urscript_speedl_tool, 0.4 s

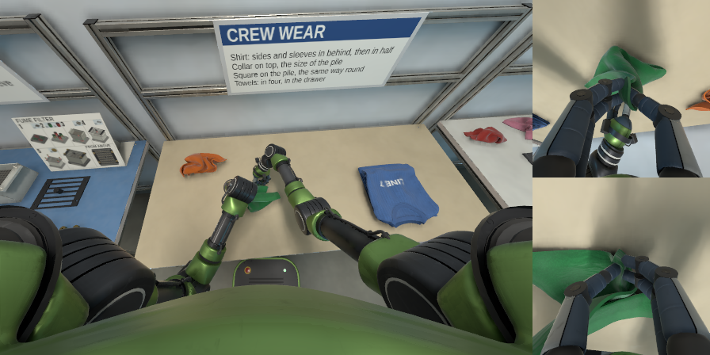R -24 867 463, 0 100 0, 92 0 40, 0, tips 0 -9 145, 12 9 146, -12 7 146. L -99 736 322, 17 97 18, -87 6 48, 0, tips 0 10 144, 12 -3 146, -12 -2 145. Base. Head 0 60. Camera 1703, 0 87 49, 100 0 0

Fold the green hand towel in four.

speedl(in_tool([-0.028, 0.053, -0.117, -0.01, 0.00, 0.42]), a=5) # right
rq_move(255) # right
set_thumb([0.000, 0.000, 0.000]) # right
set_index([0.000, 0.000, 0.000]) # right
set_middle([0.000, 0.000, 0.000]) # right
speedl(in_tool([-0.015, 0.022, -0.037, -0.04, 0.04, 0.24]), a=5) # left
rq_move(255) # left
set_thumb([0.000, 0.000, 0.000]) # left
set_index([0.000, 0.000, 0.000]) # left
set_middle([0.000, 0.000, 0.000]) # left
set_base([0.000, 0.000, 0.000])
set_head([0.00, 0.00])
